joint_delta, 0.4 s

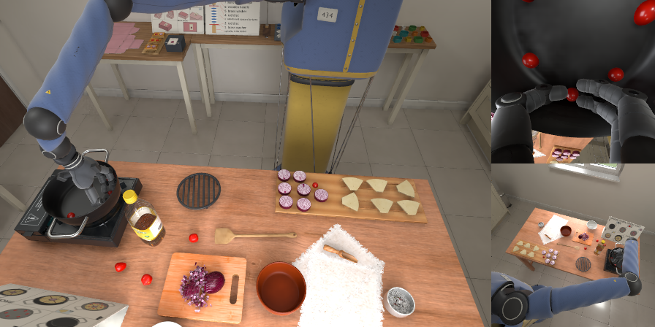R joints 100 62 -127 64 -68 27 -105, 750 -751 129, -5 19 -98, -95 -31 -2, 13, tips 0 -20 159, 15 15 159, -15 17 161. Torso joints 908. Base. Camera 1222 -150 970, -63 -13 -77, -17 98 -3

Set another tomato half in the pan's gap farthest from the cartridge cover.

R476503522498506487504487t500503499i500500500m500496498 B500500500
